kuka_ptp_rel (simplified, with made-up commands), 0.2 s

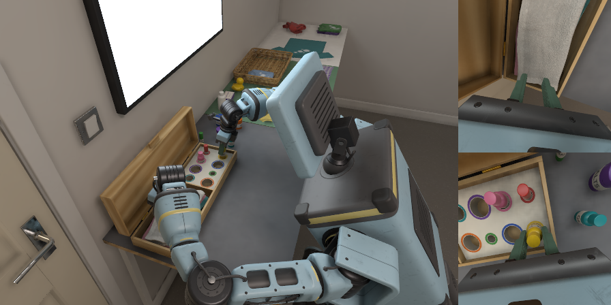R joints 139 42 -97 94 -89 83 -128, 606 -232 68, 21 1 -98, 1 -100 -1, 28. L joints 137 37 -86 89 87 -92 -38, 625 208 116, 24 0 -97, -97 -1 -24, 31. Torso joints 259. Base. Camera 205 697 899, 28 -71 -64, -93 -36 -2

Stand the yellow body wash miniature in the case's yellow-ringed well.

R: PTP_REL {A1 -0.25, A2 0.03, A3 -0.08, A4 0.07, A5 -0.22, A6 -0.24, A7 0.07}
R: GRIP(25.1)
